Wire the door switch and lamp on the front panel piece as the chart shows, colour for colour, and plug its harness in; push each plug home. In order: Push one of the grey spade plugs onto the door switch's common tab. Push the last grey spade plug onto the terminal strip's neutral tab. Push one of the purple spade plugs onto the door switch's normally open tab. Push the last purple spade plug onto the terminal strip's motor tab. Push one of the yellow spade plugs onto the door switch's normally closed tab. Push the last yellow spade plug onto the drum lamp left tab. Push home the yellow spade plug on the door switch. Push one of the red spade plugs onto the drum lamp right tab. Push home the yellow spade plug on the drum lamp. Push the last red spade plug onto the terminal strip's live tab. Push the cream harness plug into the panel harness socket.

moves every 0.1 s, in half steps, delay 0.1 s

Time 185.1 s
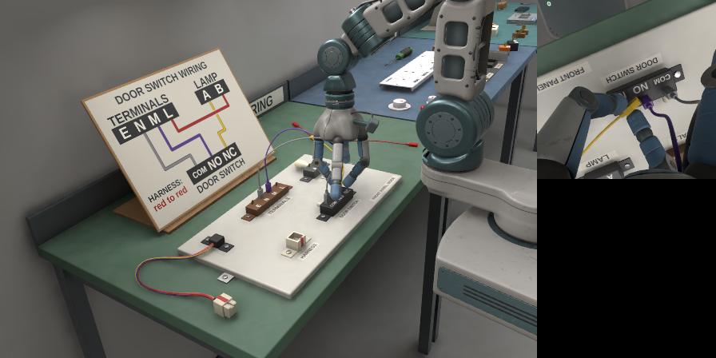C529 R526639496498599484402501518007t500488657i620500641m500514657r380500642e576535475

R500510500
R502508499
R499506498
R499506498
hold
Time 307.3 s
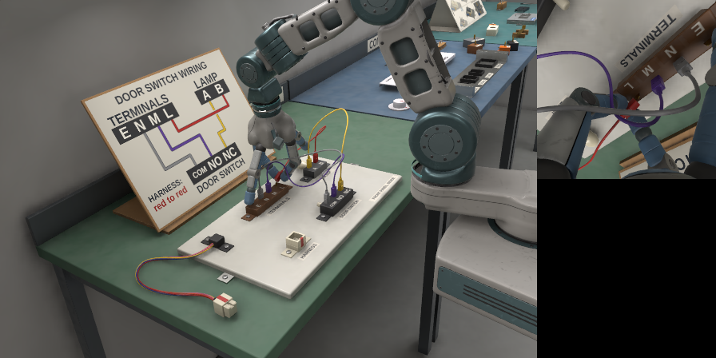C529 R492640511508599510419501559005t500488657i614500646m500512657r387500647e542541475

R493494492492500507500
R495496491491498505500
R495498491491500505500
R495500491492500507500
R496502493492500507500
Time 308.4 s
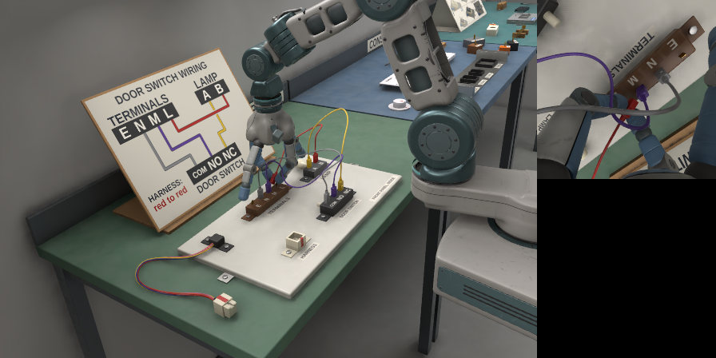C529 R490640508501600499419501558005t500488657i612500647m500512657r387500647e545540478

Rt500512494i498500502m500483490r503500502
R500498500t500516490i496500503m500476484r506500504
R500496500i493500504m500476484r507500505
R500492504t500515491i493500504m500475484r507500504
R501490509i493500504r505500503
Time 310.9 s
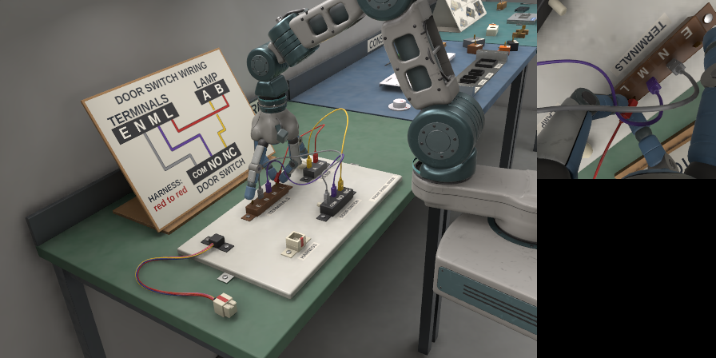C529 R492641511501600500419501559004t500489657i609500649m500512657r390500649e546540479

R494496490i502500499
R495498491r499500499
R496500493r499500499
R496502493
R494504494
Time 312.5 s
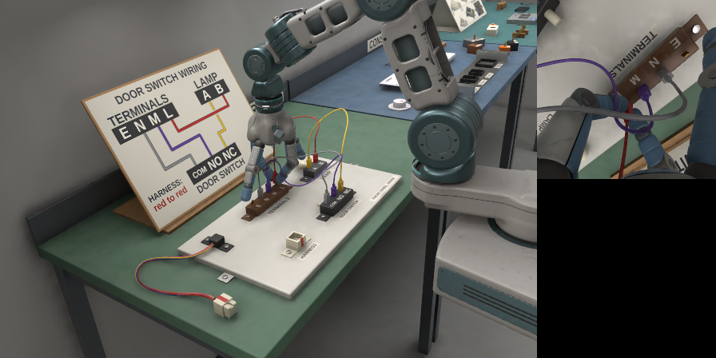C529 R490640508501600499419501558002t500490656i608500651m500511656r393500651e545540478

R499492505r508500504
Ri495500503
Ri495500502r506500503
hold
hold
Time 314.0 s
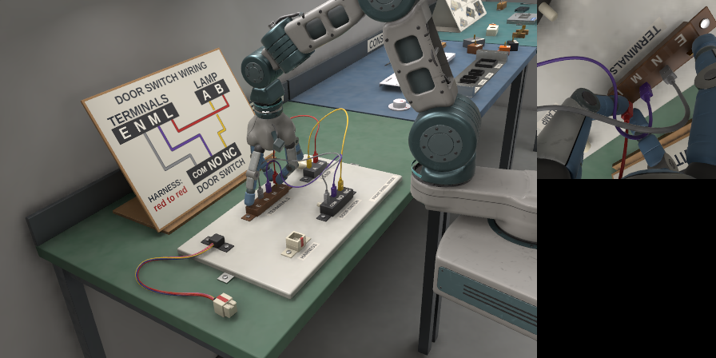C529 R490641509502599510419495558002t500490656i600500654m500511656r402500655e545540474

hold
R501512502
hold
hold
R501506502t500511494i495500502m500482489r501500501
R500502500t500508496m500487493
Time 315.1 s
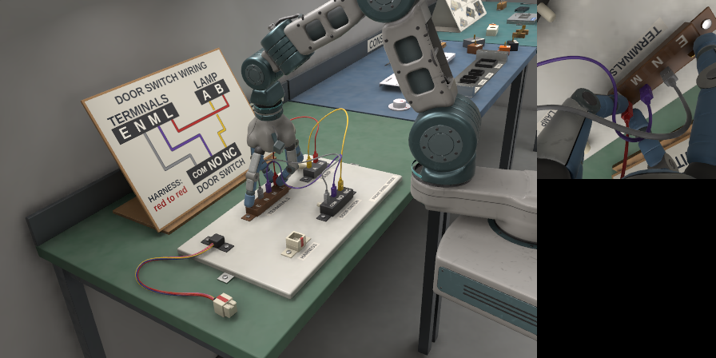C529 R491641509502599510419495558003t500489657i601500654m500512657r403500656e544540474

Ri508500496m500497499r489500494
Rt500501500i509500495m500498499r490500494
Ri508500495r491500494
Ri507500495m500498499r493500495
Ri506500496r494500495
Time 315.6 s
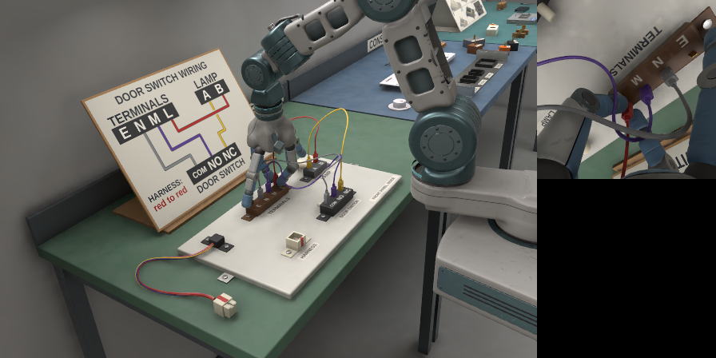C529 R491642509502599511419495558005t500489657i612500648m500513657r388500648e544540474

Ri505500496r495500496
R500500500r496500497
R498498501i503500497r497500498
R499496503497500499500i504500497
R501494502496500500500r499500499
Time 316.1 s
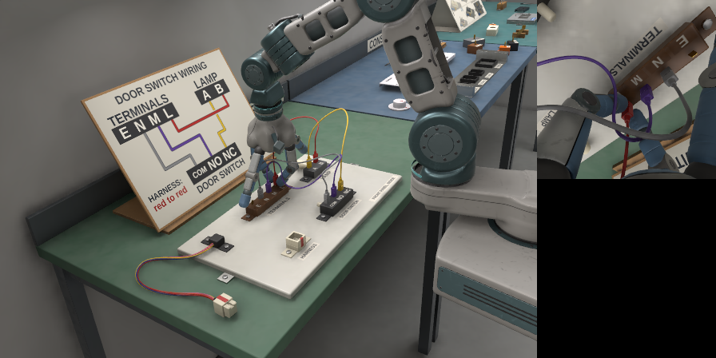C529 R491641509502599510419496558005t500489658i618500643m500513657r382500643e544540474

R501490502494500501500t500501499r499500499
R501484502492500502500
R499480503489500502500
R499480503489500502500m500498500
R501482502491500501500
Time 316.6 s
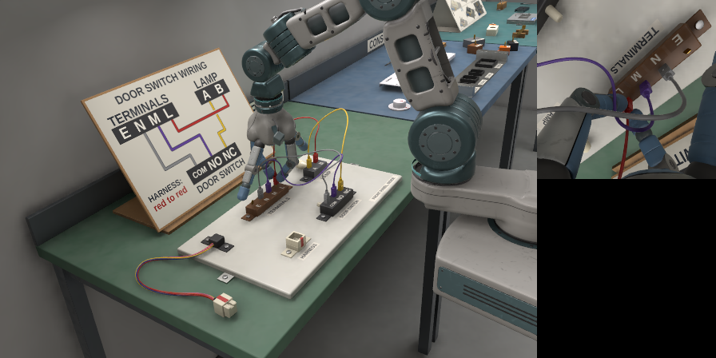C529 R491638509501600504419499558006t500488657i621500641m500513657r381500642e546540476

R500488500494500501500
hold
hold
hold
Rt500505498m500494496
R501502502t500510495i498500502m500485491r504500503
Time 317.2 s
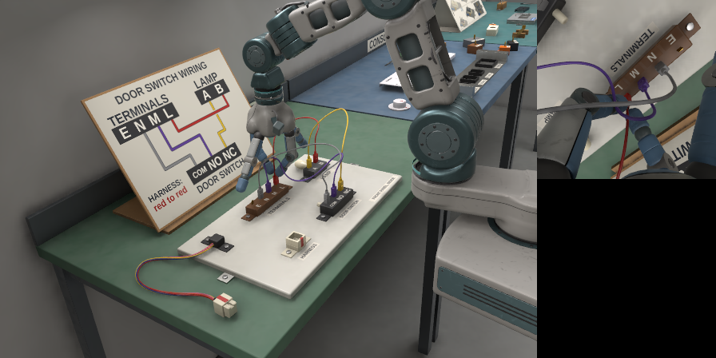C529 R490636509500600500419500558003t500489657i621500641m500511657r381500642e547539477

Ri496500503r506500505
Rt500505498i496500504m500492496
Rt500503499i498500502m500494497r505500503
Ri498500502r501500501
Ri500500499
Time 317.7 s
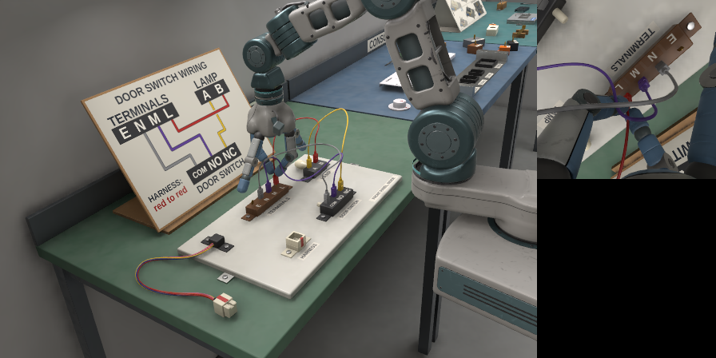C529 R491636509500600500419500558001t500491656i617500644m500511657r387500647e547539477

Ri501500499r498500499
Ri502500498
Rr499500499
R502502499r499500499
R501508497
R501514497
R499514498
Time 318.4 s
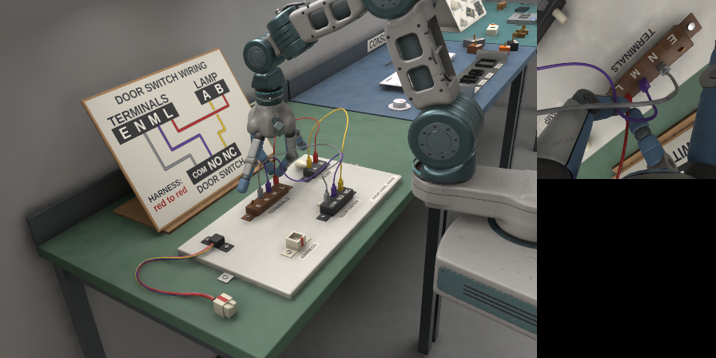C529 R491636509500600500419500559001t500491656i619500643m500511657r385500645e547539477

Rt500504498m500492496r501500501
R500512500t500505497i499500501m500491495r502500502
Rt500506497m500489495r503500502
hold
R500514500t500507496i498500501m500487493r500500499
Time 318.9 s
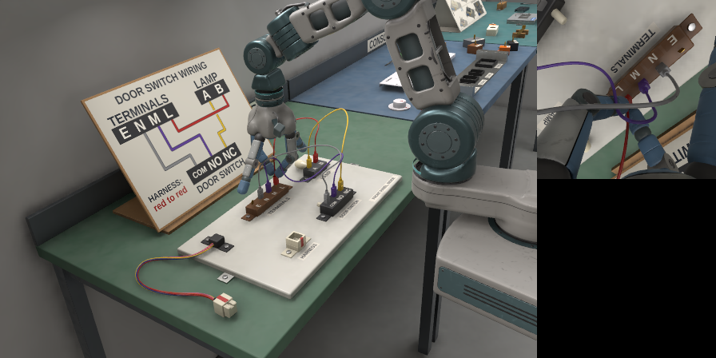C529 R491637509500600500419500558000t500491656i618500644m500510656r387500647e547539477

R502518499t500508496i498500502m500486493r503500502
R502518499t500509495i497500502m500485492r504500503
Rt500510495i495500504m500484491r505500504
Rt500511494m500483490r505500503
Ri496500503m500482490r503500501
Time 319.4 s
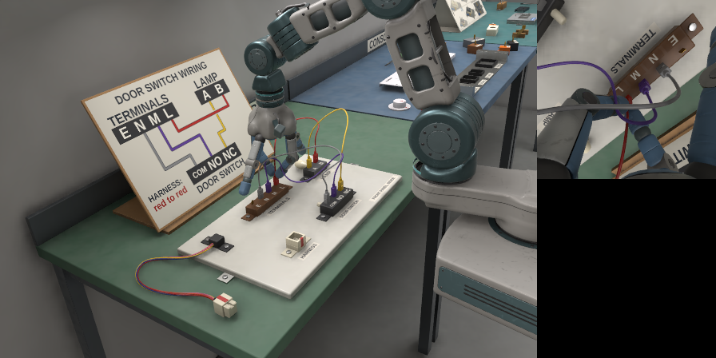C529 R491637509500600500419500558000t500491656i613500647m500510656r392500650e547539477

Rt500512494i499500501m500481489r502500501
R500520500t500513493m500480488r504500502
R500522500m500479487
R500522500t500514492m500478486r505500503
Rt500515491i499500501m500477485r504500502
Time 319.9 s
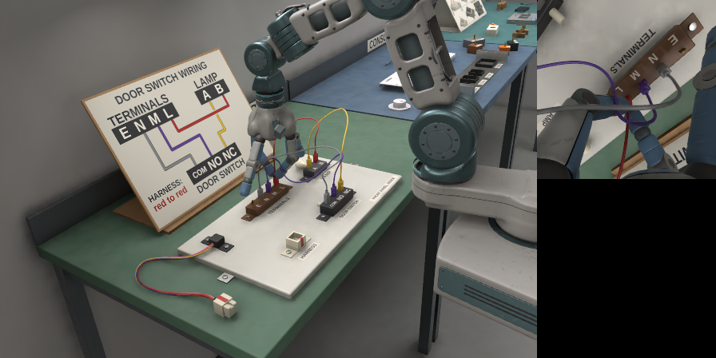C529 R491638509500600500419500558000t500491656i612500648m500510656r396500653e546540477

Ri498500501m500476485r504500502
hold
Ri498500501r503500501
R502524499i495500503
R502526499i494500504r502500501
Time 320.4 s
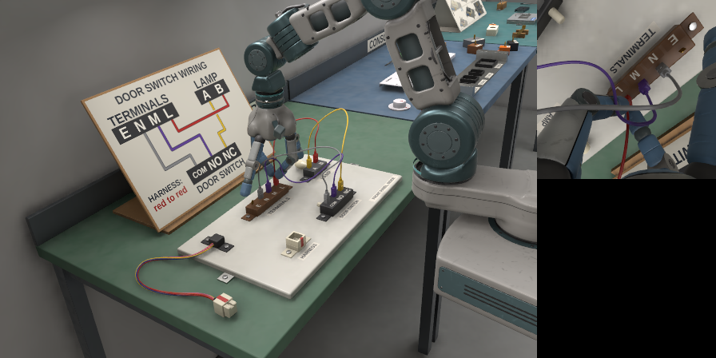C529 R491638509499600500419500558000t500491656i609500650m500510656r401500655e546540478

R502526499
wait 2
R502522499
R502524499i501500499
hold
R502524499
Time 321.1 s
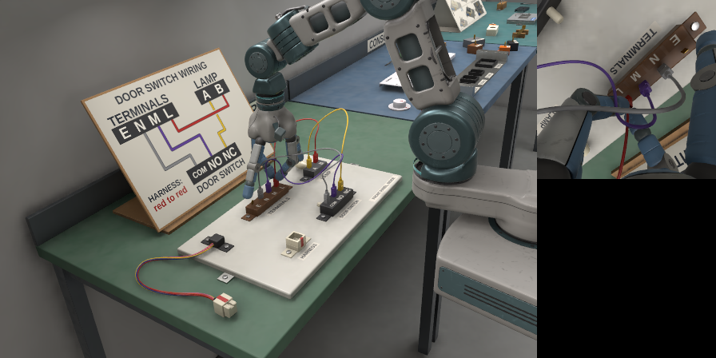C529 R491639509499600500419499558000t500491655i604500653m500510656r403500656e546540478

Ri498500501
Ri496500502
R502522499
R500510500
R501500502i497500501
R501496502
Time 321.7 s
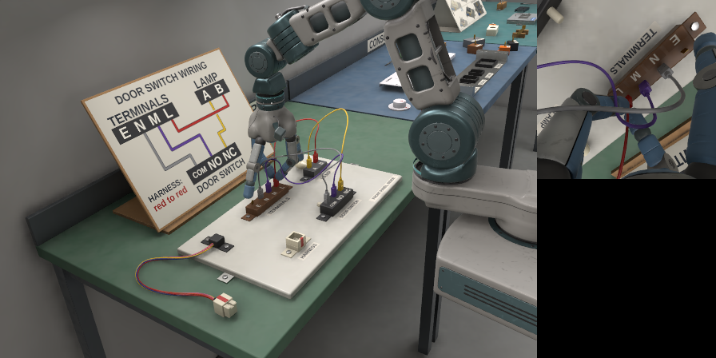C529 R491639509500600500419500558000t500491656i601500654m500510656r403500656e546540478

R500496500i497500501
R502500499t500516491i498500501
R502504499
Rm500476484
hold
hold
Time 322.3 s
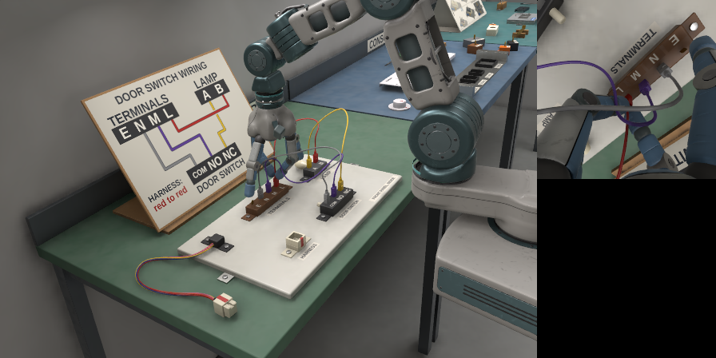C529 R491638509500600500419500558000t500491656i598500656m500510656r403500656e546540478

R501506502t500513492i502500499m500479486r498500499
Rt500504496i513500493m500491493r488500493
Rt500493500i515500491m500504499r480500488
Rt500490502i519500488m500510502r481500488
R502502499t500489503i516500488m500511503r486500490
Rt500494502i512500490r490500492
Ri507500494m500503501r493500494
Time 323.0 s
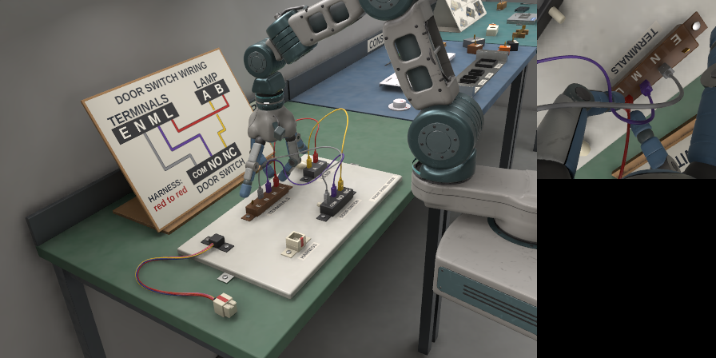C529 R491639509500600500419501559019t500481658i619500643m500519657r381500643e546540478

hold
Rt500501500
hold
hold
R502488503t500490500m500510500
R506476506
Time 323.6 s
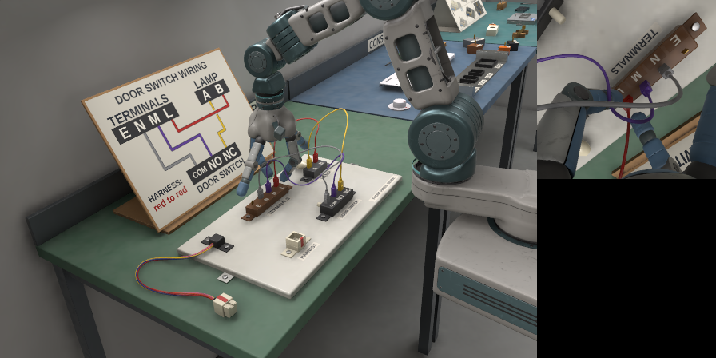C529 R491639509500600500419500558020t500481658i624500638m500520658r376500638e546540478

R509464506m500508500
R507456508
R507452508
R506450506
R503450505
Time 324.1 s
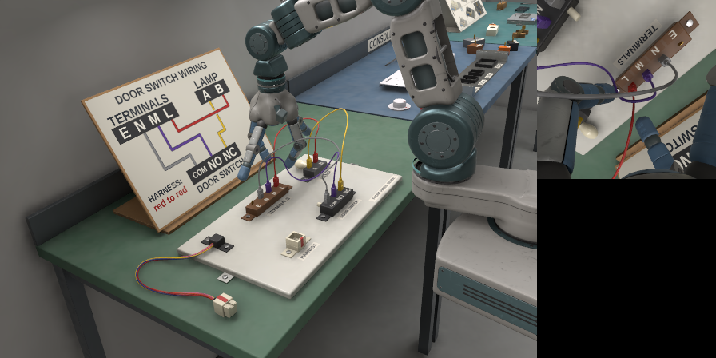C529 R493629511500600500419500558039t500471658i624500638m500529658r376500638e551538477

R502450503
R501450502
R500452500
R500464500
R500478500
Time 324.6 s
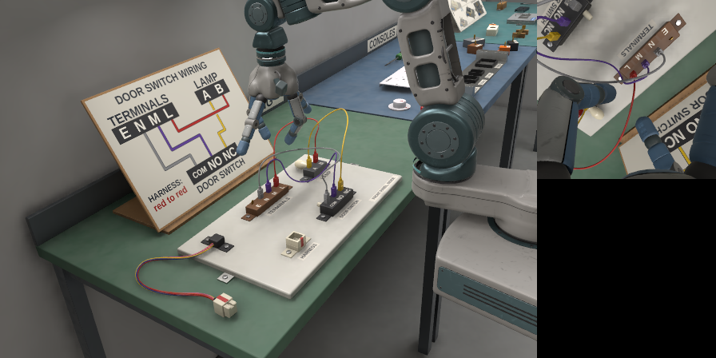C529 R493615511500600500419500558040t500471658i624500638m500529658r376500638e554537475

R500490500
hold
hold
hold
R498492492500498500500
R496484481500496500500
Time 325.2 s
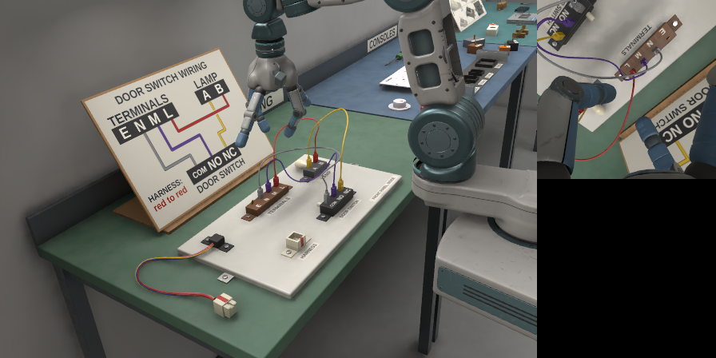C529 R493612511500600500419501558040t500471658i624500638m500529658r376500638e554537475

R491476466500490500500e500498477
R486474450500484500500
R477480427500474500500
R473490409500464500500
R469496395500458500500
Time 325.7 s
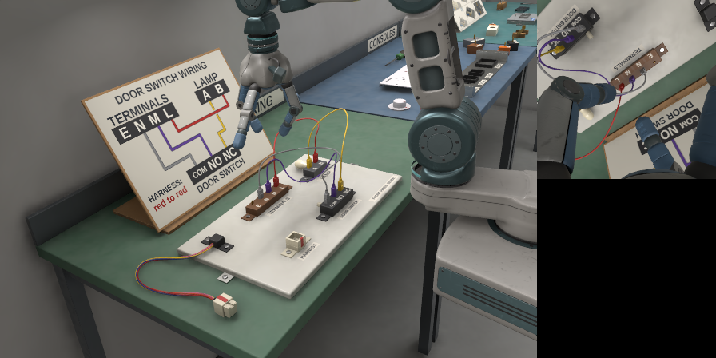C529 R489607498500600500411500545040t500471658i624500638m500529658r376500638e555536469

R465500385500454500500
R464504384499452498500
R464508384497448499500
R464516386496444500500
R465522388494442501500
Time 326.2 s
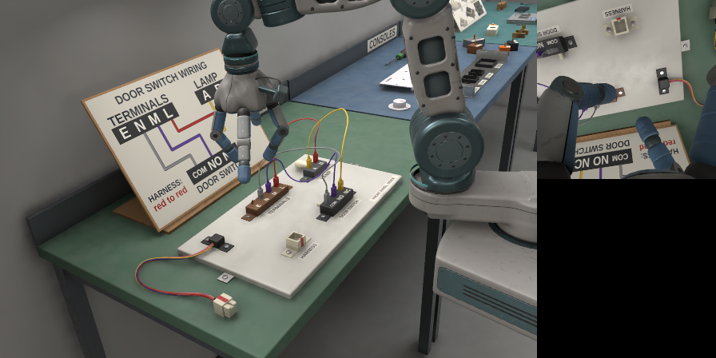C529 R480608467501600500400501501040t500471658i624500638m500529658r376500638e552536459

R463528389493440500500
R463530389492440498500
R463532389493440497500
R465536392493440497500
R468550405495448499500
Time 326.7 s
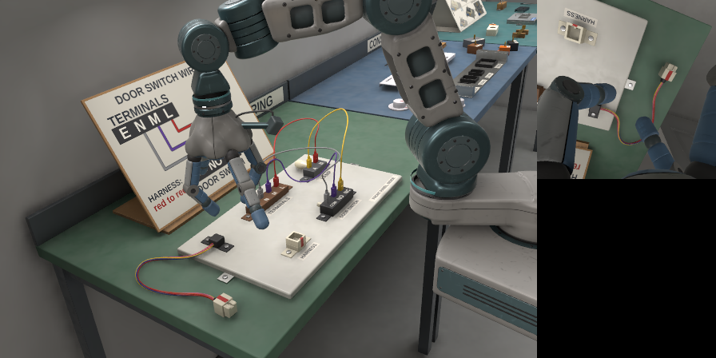C529 R471615437505600496415502448040t500471658i624500638m500529658r376500638e540539451

R474564422495458499500
R482570448495474499500
R487570468497484499500
R493562481498492501500
R494550487498496501500
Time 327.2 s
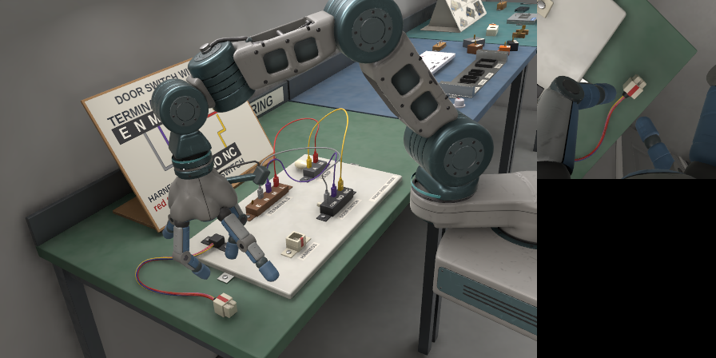C529 R465633421508599494433501425040t500471658i624500638m500529658r376500638e527547443

R498532492498498501500
R498520497500498500500
R499508498
hold
R500500500
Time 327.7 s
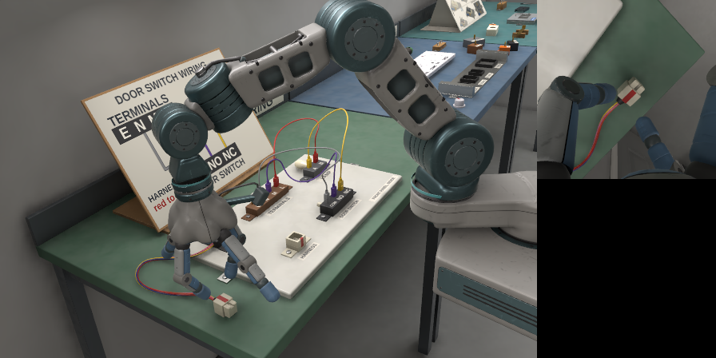C529 R465639419508599494435501424040t500471658i624500638m500529658r376500638e524549441

hold
R500502500
R500508500
R501516502
R500528500500498500500
R500536500
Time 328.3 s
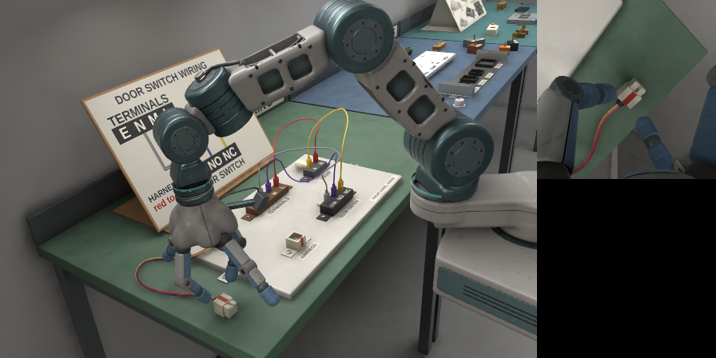C529 R465642419509599494435501424040t500471658i624500638m500529658r376500638e524550441

R500536500
R502532499
R502524499
R500516500
hold
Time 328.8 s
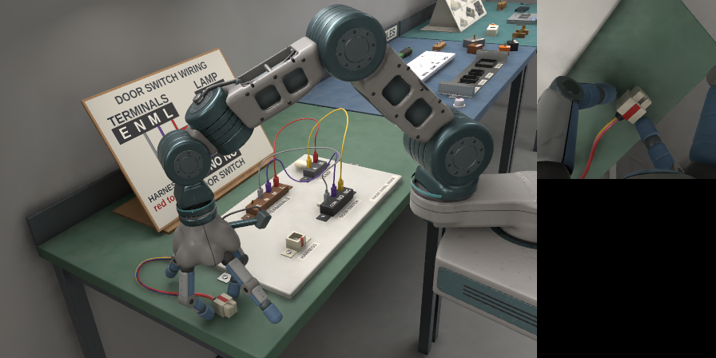C529 R465650419509599494436501423040t500471658i624500638m500529658r376500638e521552440

hold
Rt500506500m500495500
hold
Rt500506500m500495500
Rt500506500m500495500
Rt500506500m500495500
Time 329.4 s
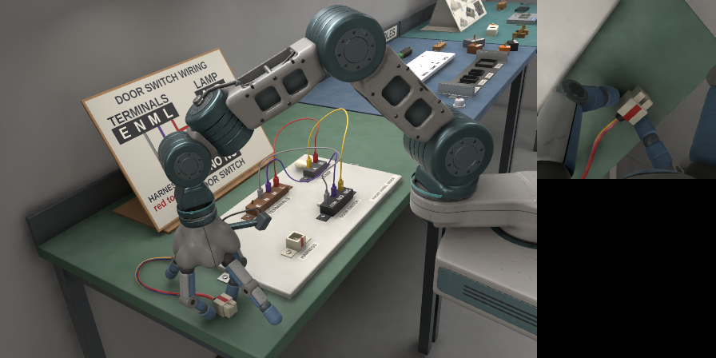C529 R465650419508599494436501424030t500476658i624500638m500525658r376500638e521552440

Rt500506500m500495500
Rt500502499m500498499
Rt500504498i498500501m500494497r502500502
Rt500506496i494500505m500489495r507500506
Ri493500506
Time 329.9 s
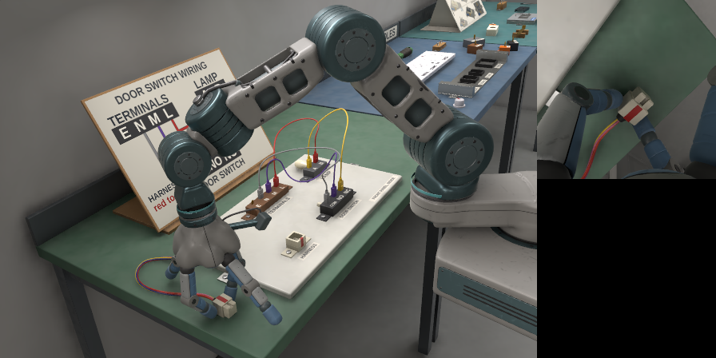C529 R465650419508599494436501424022t500481658i622500640m500522658r378500640e521552440

Rt500506497i493500505r507500506
Ri493500505r507500505
Ri493500505r507500505
Ri493500505r507500505
Ri493500505r507500505
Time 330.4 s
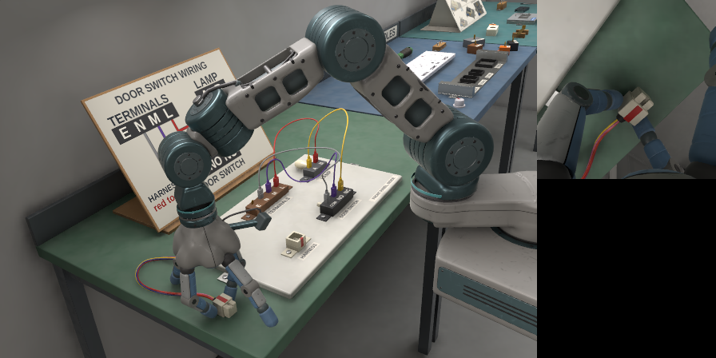C529 R465650419509599494436501424021t500481657i612500647m500522657r387500647e521552440

Ri493500504r507500505
Ri493500504r507500504
Ri492500504
hold
Ri494500503r506500503
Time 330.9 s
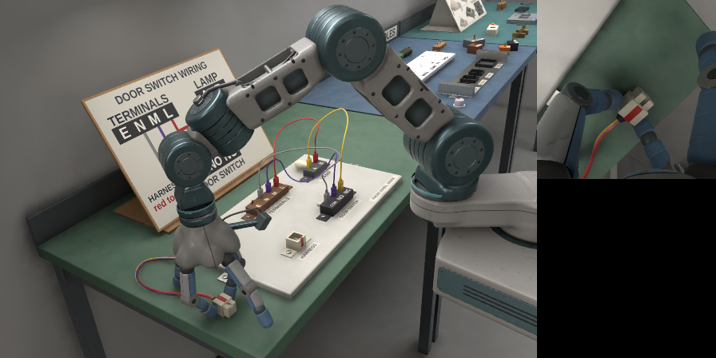C529 R465650419508599494435501424021t500481657i602500653m500522657r393500651e521552440

Rr507500504
R502500499
R502490499
R503478501
R503458505
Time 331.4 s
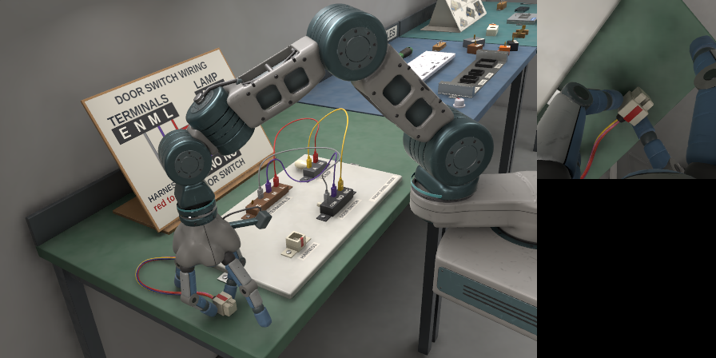C529 R465649419508599494436501423021t500481657i598500656m500522657r398500654e521552440

R508446516501500502500
R524456547504498507500r502500501
R541474576509496511500
R552486593510496513500
R555494595512496512500
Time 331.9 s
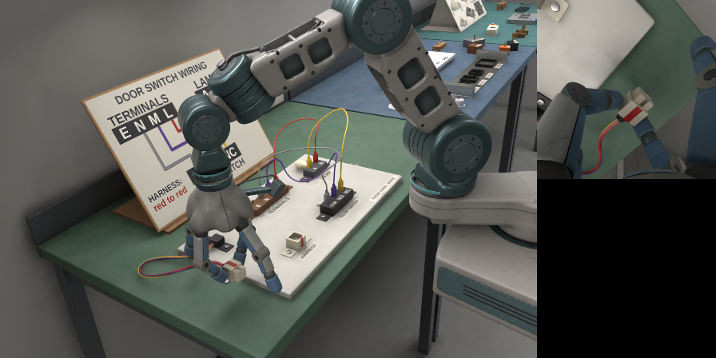C529 R471639431502600498437500422021t500481657i598500656m500522657r401500655e531544446

R555498595513494513500
R554498593513494513500
R550498587510496513500
R543500575508498509500
R533504557507498508500
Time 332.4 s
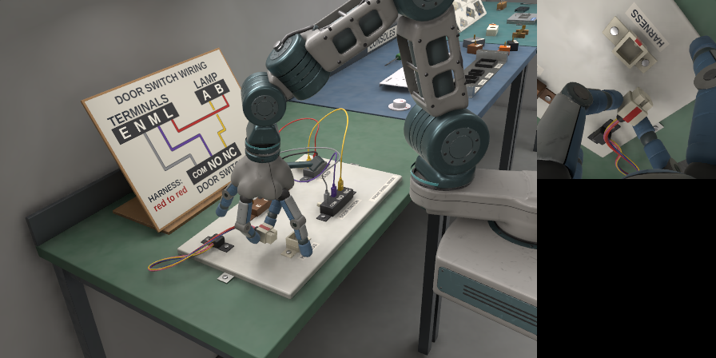C529 R484639455490599507441500420021t500481657i598500656m500522657r401500656e550537457

R524508544506498506500
R515512524
R505514509
hold
R500504500
